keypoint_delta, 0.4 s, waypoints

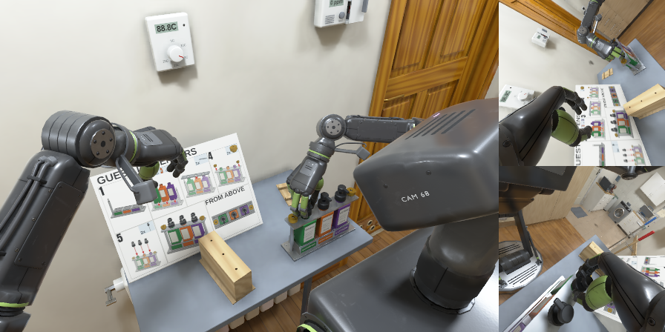R 131 574 603, 0 100 -1, -68 -1 -73, 23, tips 16 29 123, 24 66 125, 7 68 125, -10 43 56, -22 42 51. L -181 356 477, -21 90 37, -68 14 -72, 31, tips 15 -24 124, 24 -70 125, 6 -70 125, -10 -40 66, -21 -39 60. Base. Camera 1625, -2 58 82, 100 4 0

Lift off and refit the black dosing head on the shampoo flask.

R500498502481500494516500506t500520493i499489497m499489496r500500500l500500500 L500500500497501497503500503t500500500i499500500m500500500r500500500l500499499 B500500500
